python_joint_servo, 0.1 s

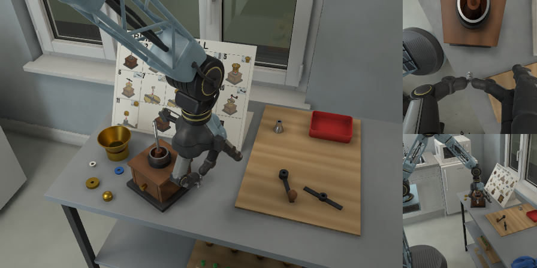R joints 1 30 -14 112 11 39 -1, 651 -123 122, 0 0 -100, 94 -35 0, 7, tips 0 -17 158, 30 100 175, 0 13 160, -30 108 170. Torso joints 521. Base. Camera 107 -351 769, 70 28 -66, 35 -94 -3
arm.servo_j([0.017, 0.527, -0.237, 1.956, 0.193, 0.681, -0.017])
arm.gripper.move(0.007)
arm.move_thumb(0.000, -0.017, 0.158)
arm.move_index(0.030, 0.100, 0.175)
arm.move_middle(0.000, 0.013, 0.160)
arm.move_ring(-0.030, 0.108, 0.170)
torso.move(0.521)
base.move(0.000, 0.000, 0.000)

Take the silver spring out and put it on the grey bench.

arm.servo_j([0.046, 0.591, -0.214, 1.974, 0.216, 0.595, -0.047])
arm.gripper.move(0.000)
arm.move_thumb(0.000, -0.012, 0.155)
arm.move_middle(0.000, 0.006, 0.156)
